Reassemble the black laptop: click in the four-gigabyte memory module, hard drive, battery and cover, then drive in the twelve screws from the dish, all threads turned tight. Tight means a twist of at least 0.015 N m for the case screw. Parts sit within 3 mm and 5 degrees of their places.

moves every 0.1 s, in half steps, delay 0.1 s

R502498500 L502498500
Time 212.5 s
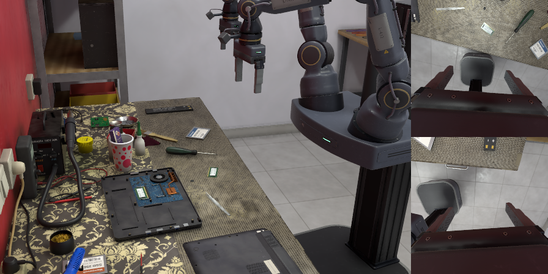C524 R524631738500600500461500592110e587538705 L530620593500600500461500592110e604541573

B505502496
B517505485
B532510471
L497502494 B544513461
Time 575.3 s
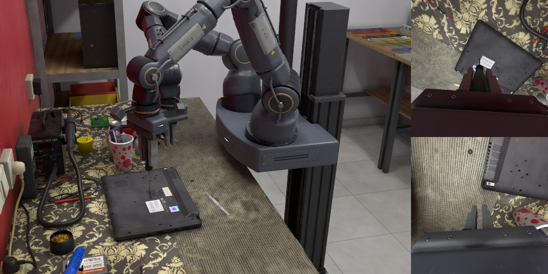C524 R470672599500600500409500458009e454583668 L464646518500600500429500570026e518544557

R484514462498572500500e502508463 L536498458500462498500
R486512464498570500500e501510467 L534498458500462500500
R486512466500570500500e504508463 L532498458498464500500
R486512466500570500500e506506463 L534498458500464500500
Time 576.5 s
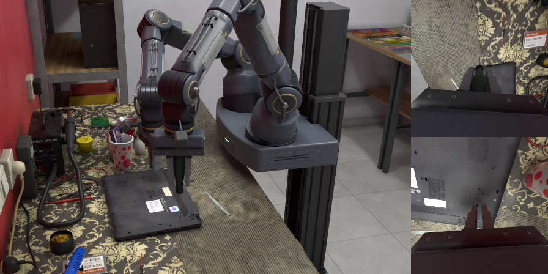C524 R459682576501600500454500589009e458588645 L485646490500600500400500492026e517547549

Re500506498 L522496474500476500500
R500498502498500500500 L514498488500486500500
L506498497
hold
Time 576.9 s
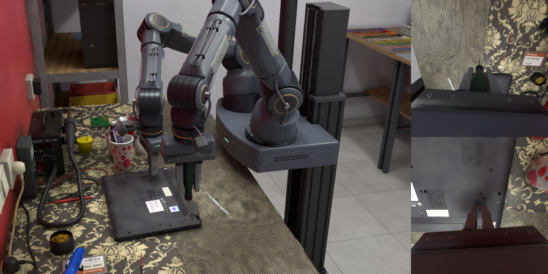C524 R459683575500600500460500592009e458589645 L489646485500600500403500477026e516548547

hold
R511498506
R518498509500498500500
R518498509
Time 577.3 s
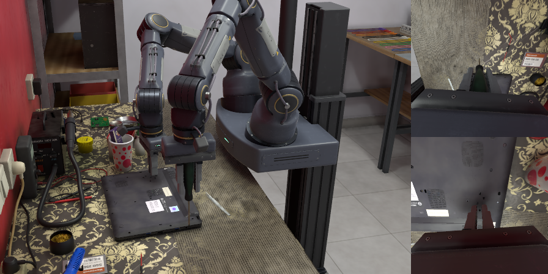C524 R460683576500600500460500592009e458588646 L489646485500600500403500477026e516548547

R515500508500498500500
R511502506
R505506503
R500510502
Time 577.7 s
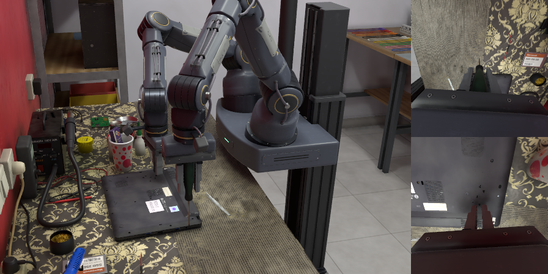C524 R463684577500600500459500591009e458588645 L489646485500600500403500477026e516548547

R500512502
hold
R502504502
hold
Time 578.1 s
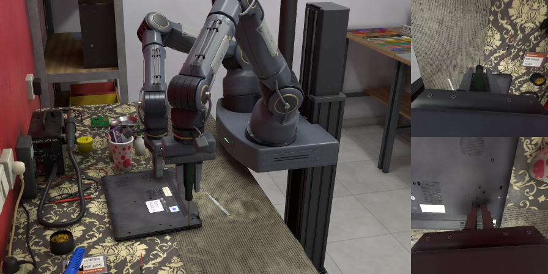C524 R463686577500600500459500591009e458589645 L489646485500600500403500477026e516548547

R500502502
hold
hold
hold
hold
R500500502
R500498502
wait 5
R503496504
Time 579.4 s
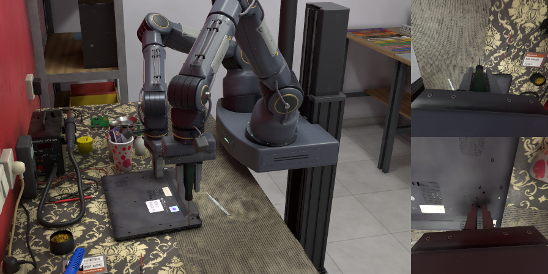C524 R463686577500600500459500591009e458589645 L489646485500600500403500477026e516548547

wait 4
R500500502
hold
hold
hold
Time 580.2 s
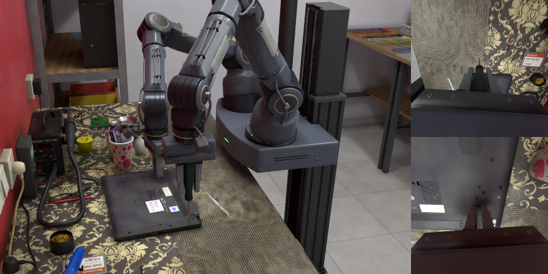C524 R463686577500600500459500591009e458588645 L489646485500600500403500477026e516548547

R502498502500500500491
hold
hold
hold
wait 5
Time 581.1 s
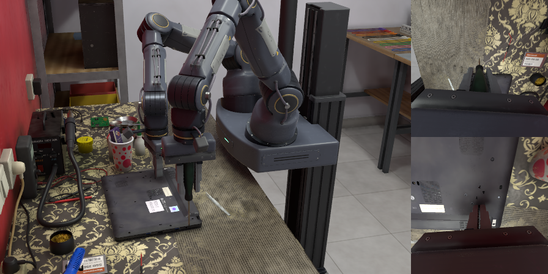C524 R463686577500600500459500591003e458588645 L489646485500600500403500477026e516548547

hold
R500486502500500500509
R500474502
R502478502
R502492502500500500509
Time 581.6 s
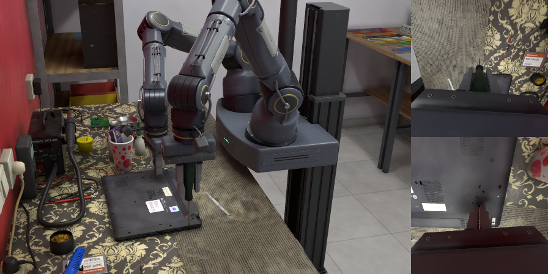C524 R463683577500600500459500591003e458586646 L489646485500600500403500477026e516548547

R500498502500500500509
R500498502500500500509
hold
R502500502498500500509
hold
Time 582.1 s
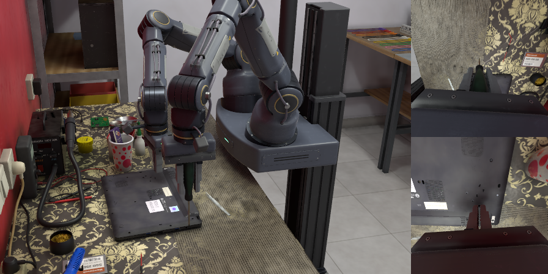C524 R463683577500600500459500591004e458586646 L489646485500600500403500477026e516548547

R501498504
hold
hold
hold
R487490472500506502500
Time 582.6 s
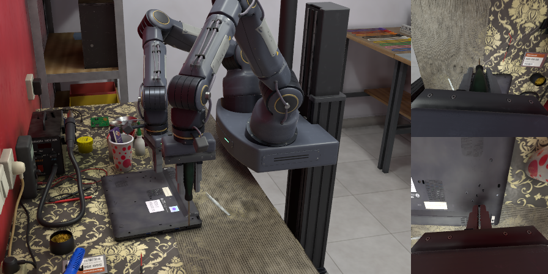C524 R463683577500600500459501591004e458586646 L489646485500600500403500477026e516548547

R472482440500512502500
R464488419500516500500e514540439
R462500415500518500500e519552432
R468516430500512500500
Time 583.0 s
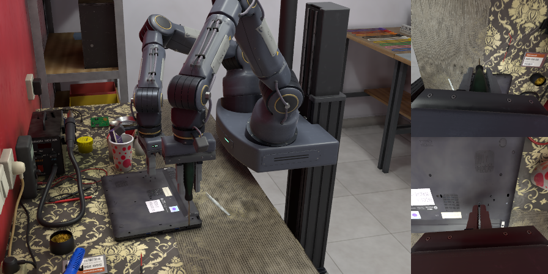C524 R456681564500600500467500595004e462594634 L489646485500600500403500477026e516548547

R475528449
R486526474498502502500
R497516492
R500506500
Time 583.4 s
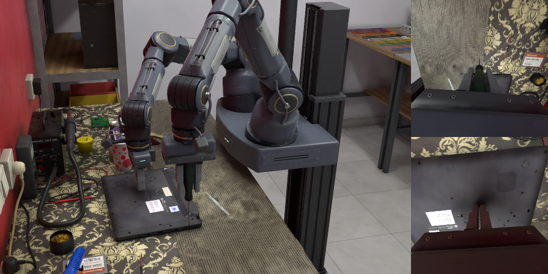C524 R452686554500600501472499596004e464601627 L489646485500600500403500477026e516548547

hold
hold
R500500502500500500510
R500500502500500500505
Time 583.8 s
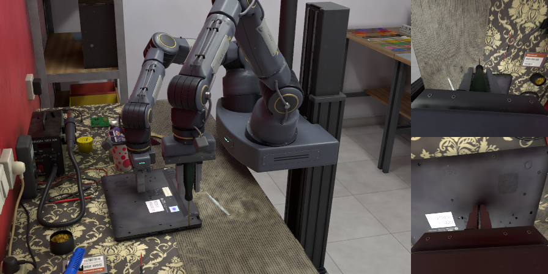C524 R452686554500600500472500596004e464601627 L489646485500600500403500477026e516548547

hold
hold
hold
R502498502
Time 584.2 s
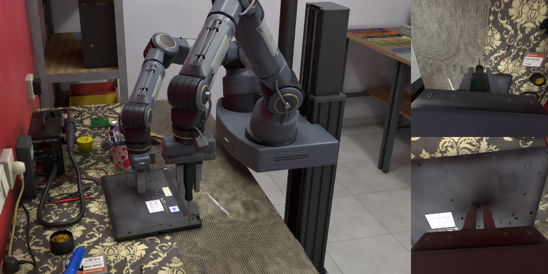C524 R452686554500600500472500596007e464601627 L489646485500600500403500477026e516548547

hold
hold
R500486502
R496476501
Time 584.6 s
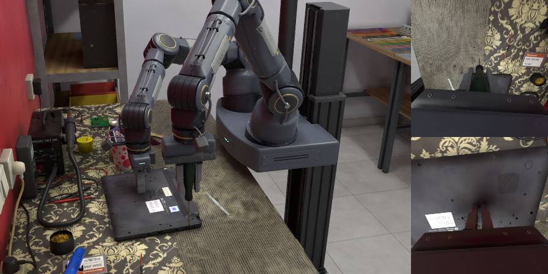C524 R452686554500600500472500596007e464601627 L489646485500600500403500477026e516548547

R483472497
R470476493
R464478490
R466480491
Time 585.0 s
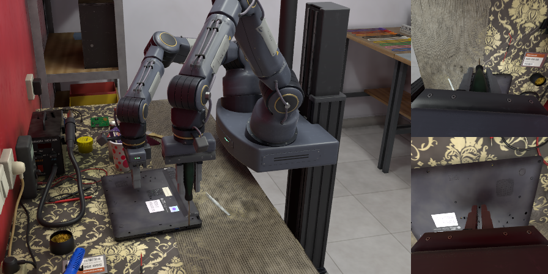C524 R447681553500600500472500596007e466601625 L489646485500600500403500477026e516548547

R479488495
R494494501
hold
hold
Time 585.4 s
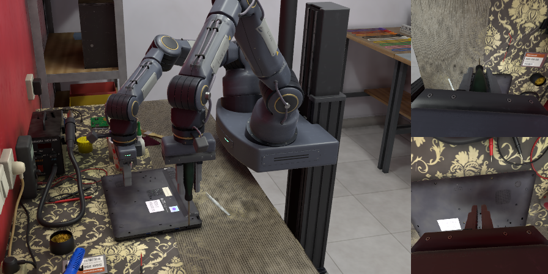C524 R443679551500600500471500596007e466602624 L489646485500600500403500477026e516548547

R502498502500476500505
R504500501500450500500
R507500503500434500500e495510507
R507500505500428500500
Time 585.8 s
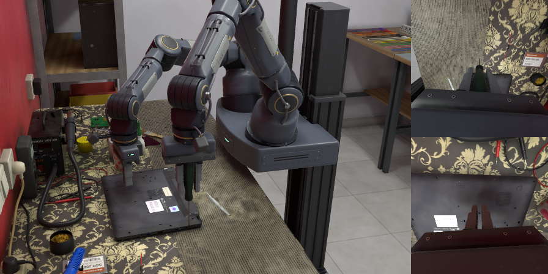C524 R444679551500600500450500586007e466602625 L489646485500600500403500477026e516548547

R509500505500428500504
R509500505500428500500
R509500505500428500500
R509500505500426500500
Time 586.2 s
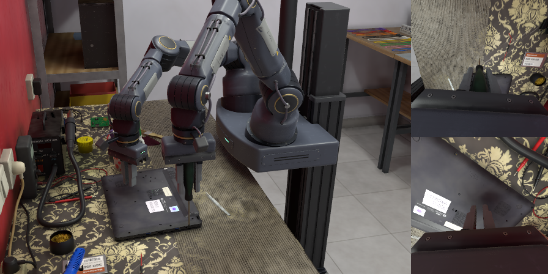C524 R445680552500600500412500548012e465603626 L489646485500600500403500477026e516548547

R507500503500428500500e495512505
R507500503500428500503
R507500505500426500500
R507500503500428500500
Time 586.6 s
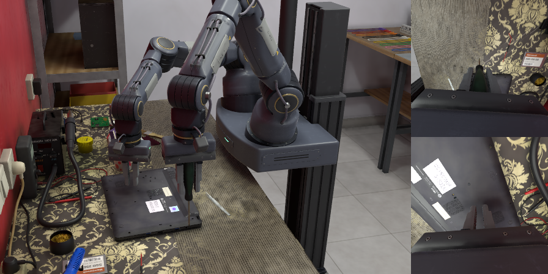C524 R446680552500600500400500495012e464604627 L489646485500600500403500477026e516548547

R507500503500428500495
R509500503500428500500
R507498503498428500500
R505500503500428500500e495514507
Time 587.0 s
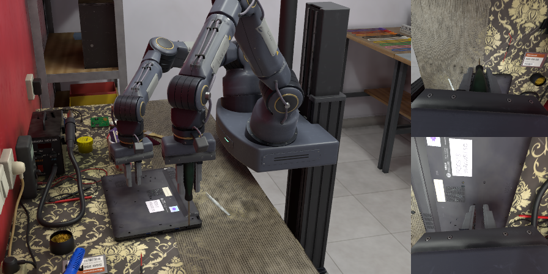C524 R448680552500600500417500444015e463604628 L489646485500600500403500477026e516548547

R505500503500426500500
R507500503500426500500
R507498503500428500500
R507500505500426500500
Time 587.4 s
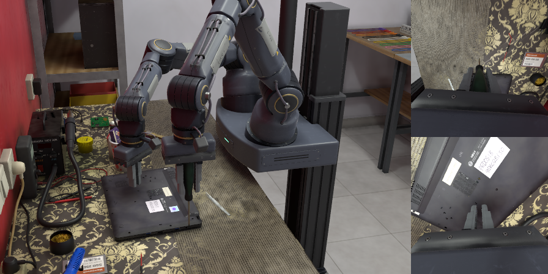C524 R449680553500600500458500409010e462606628 L489646485500600500403500477026e516548547

R505500505500426500500
R507502503500428500500
R515508506500444500500e495514505
R524516508500460500500
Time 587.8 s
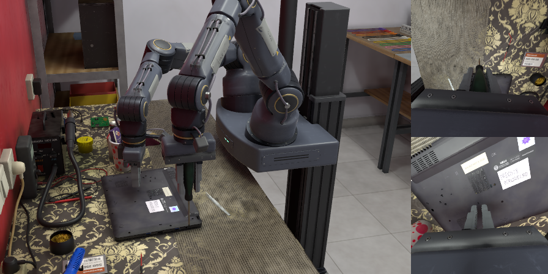C524 R450681553500600500510500400010e461607629 L489646485500600500403500477026e516548547

R517512507500480500500
R509504503
hold
hold
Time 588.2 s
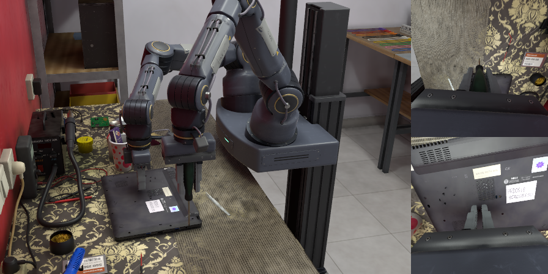C524 R453684554500600500523500403010e461608630 L489646485500600500403500477026e516548547

R492498501
R482498499
R479498497
R482500499
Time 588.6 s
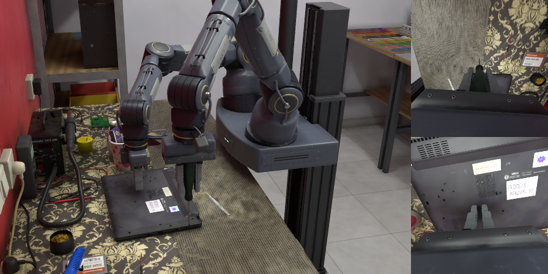C524 R449684553500600500523500403010e461609629 L489646485500600500403500477026e516548547

R490502500
R498506502
R500510502
R500510502
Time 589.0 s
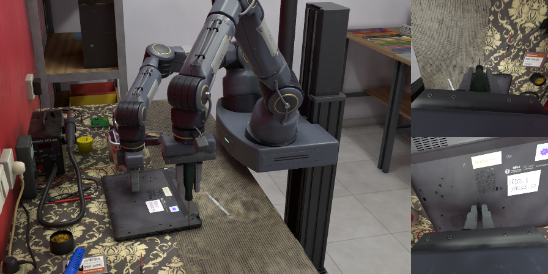C524 R448685553500600500523500403010e462610628 L489646485500600500403500477026e516548547

R500506502
R502504502
hold
R502502502
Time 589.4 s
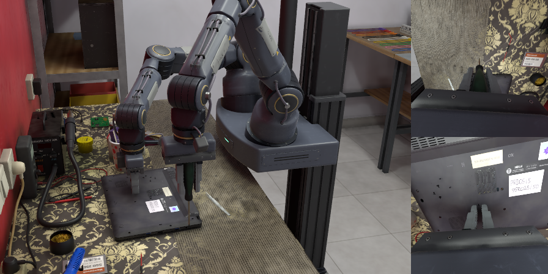C524 R448686553500600500523500403009e462611628 L489646485500600500403500477026e516548547

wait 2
R501498504
hold
R500496502
hold
R502498502
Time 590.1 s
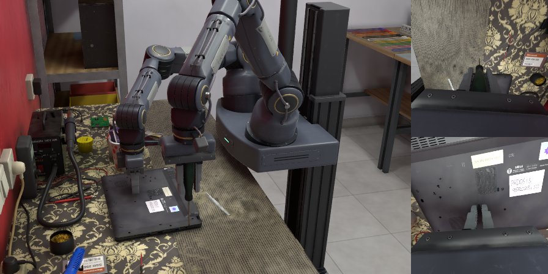C524 R448686553500600500523500403010e462610628 L489646485500600500403500477026e516548547

hold
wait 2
R500498502498500500490
hold
hold
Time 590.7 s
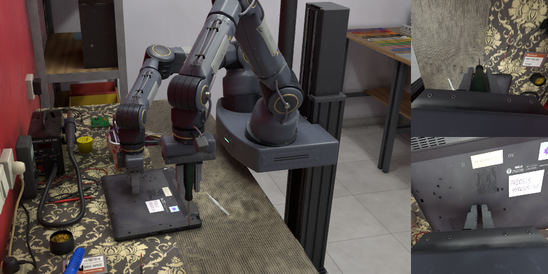C524 R448686553500600500523500403010e462610628 L489646485500600500403500477026e516548547

hold
hold
hold
hold
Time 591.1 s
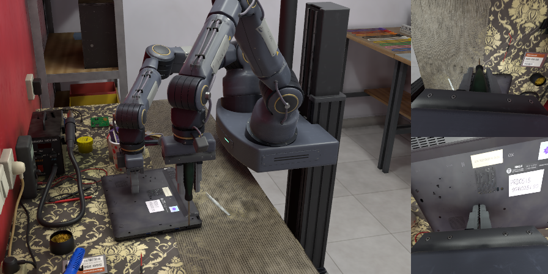C524 R448686553500600500523500403003e461610629 L489646485500600500403500477026e516548547

hold
R503484504500500500509
R503472504
R502478502
hold
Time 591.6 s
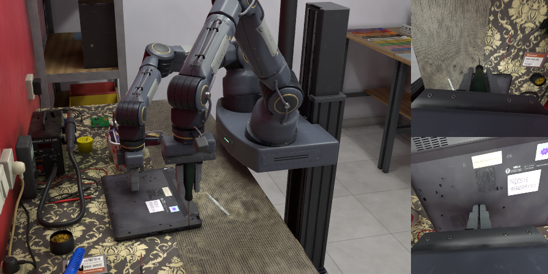C524 R448683553500600500523500403003e461608629 L489646485500600500403500477026e516548547

hold
R500498502500500500509
R500498502500500500509
hold
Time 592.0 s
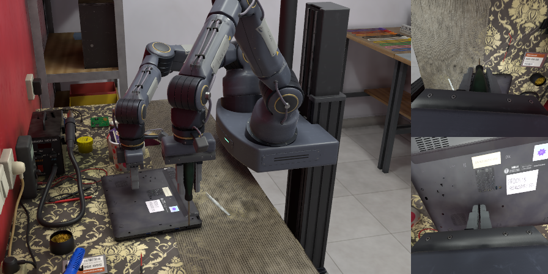C524 R448683553500600500523500403004e462608629 L489646485500600500403500477026e516548547

R502498502500500500509
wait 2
R501476504498502514500
R501456504495506529500
R502466502493508546500e507446507
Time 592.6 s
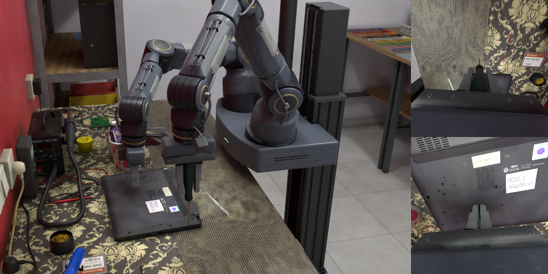C524 R448680553493600499521501402004e462606629 L489646485500600500403500477026e516548547

R502490502493510558500
R502500502492510562500
R500498502490510564500
R501496504491510566500e554480446
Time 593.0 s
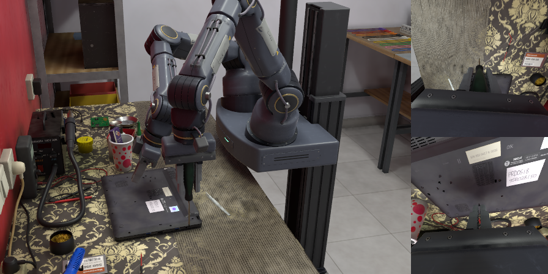C524 R448677553447585496513503401004e468593625 L489646485500600500403500477026e516548547

R503496504491512566500
R505502503492512560500e558524436
R507510503493510554500
R503520504495506533500
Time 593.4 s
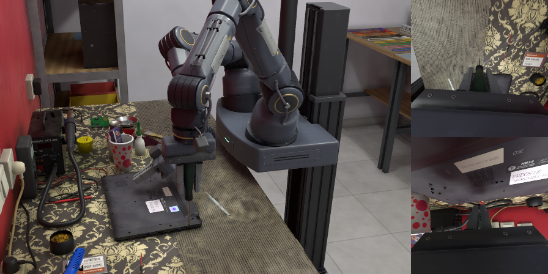C524 R449678553415553497504501400004e481596612 L489646485500600500403500477026e516548547

R503528504
R501524504498500502500
R503516504
R502506502
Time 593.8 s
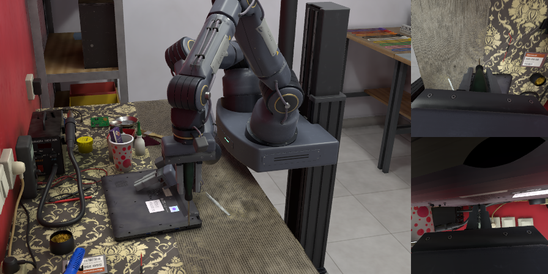C524 R449683554412548497503500400004e483601609 L489646485500600500403500477026e516548547

hold
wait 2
R500498502500500500510
R500498502500500500505
hold
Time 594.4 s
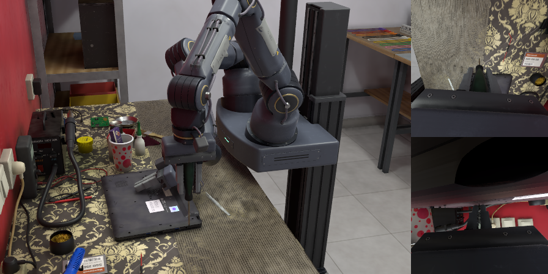C524 R449684553412548497503500400006e483601609 L489646485500600500403500477026e516548547

hold
hold
hold
hold
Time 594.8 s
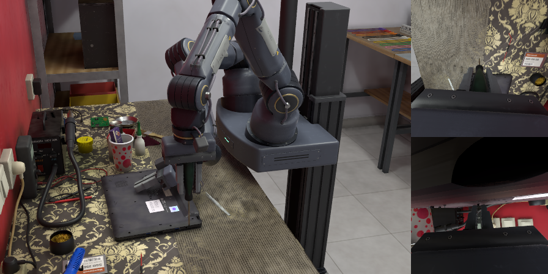C524 R449684553412548497503500400007e483601609 L489646485500600500403500477026e516548547

hold
R502484502
R502468502500500498500
R504456501500500488500
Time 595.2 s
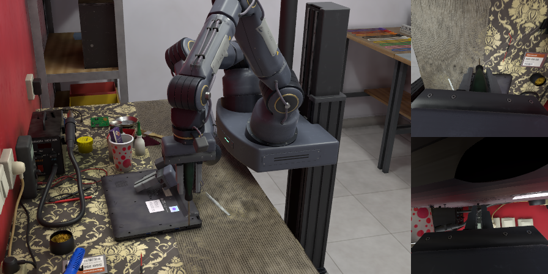C524 R449682553412548497503500400007e483598610 L489646485500600500403500477026e516548547

R505454503502500473500e469460535
R509474505502502453500e452470551
R513500504502502437500e443486558
R516508501501500431500e440506556
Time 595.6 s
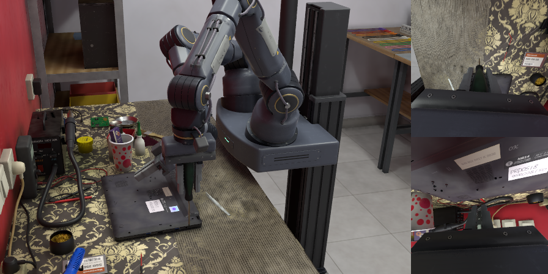C524 R450675554428569498503500400007e474592620 L489646485500600500403500477026e516548547

R518506501501498431500
R521504503503500431500
R521502503503500431500
R519502503500498441500
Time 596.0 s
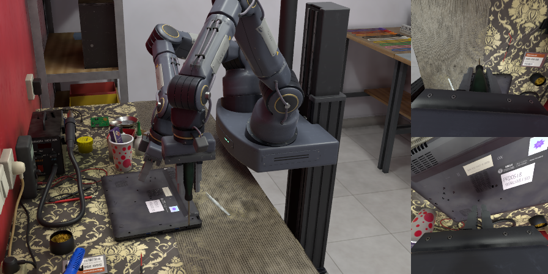C524 R454677554471596500503500400007e464597629 L489646485500600500403500477026e516548547

R515500504500500451500
R511500502502500473500
hold
hold
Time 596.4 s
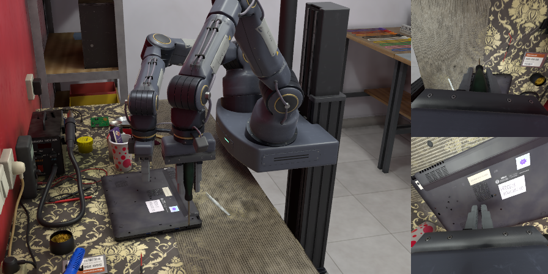C524 R456677554500600500503500400007e461602630 L489646485500600500403500477026e516548547

hold
hold
hold
R498502502500520500505e498510500
R494506501500540500500
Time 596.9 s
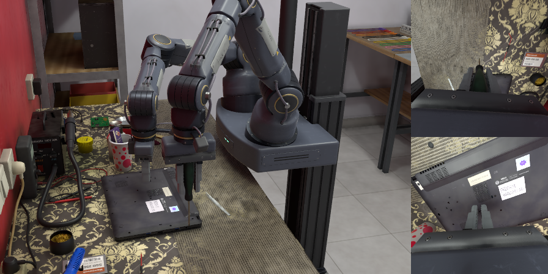C524 R456677554500600500502500400007e461603630 L489646485500600500403500477026e516548547

R492508501500552500500
R492508499500556500500
R492510499500558500500
R492510499498556500500
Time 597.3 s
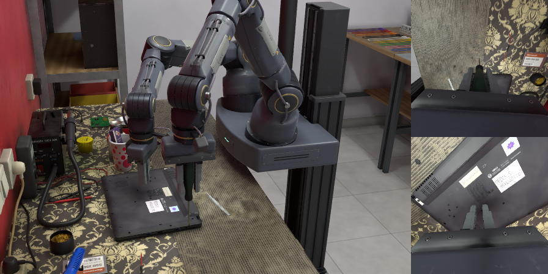C524 R454679553500600500463500407012e462604629 L489646485500600500403500477026e516548547

R490516500498544500500
R486520498500528500500
R490514500500514500503
R498504502
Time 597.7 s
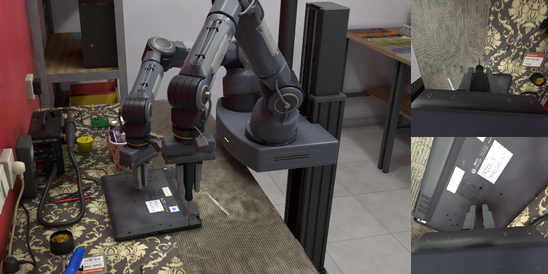C524 R452683553501600500438500421012e462605628 L489646485500600500403500477026e516548547

hold
hold
R500498502500500502494
hold
